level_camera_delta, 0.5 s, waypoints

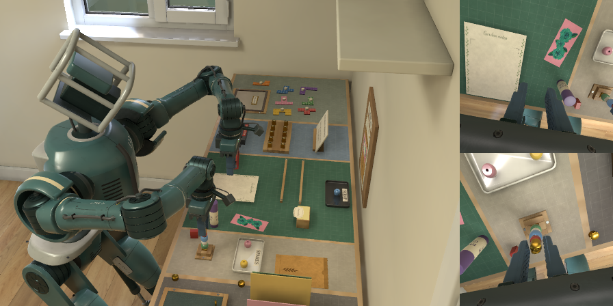R -90 1008 1168, -1 100 0, -25 0 -97, 22. L -10 937 1370, 0 100 0, -18 0 -98, 27. Base. Camera 1104, -1 54 84, 100 2 0

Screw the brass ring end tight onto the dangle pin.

R500500501500378501500 L500500500 B500500500
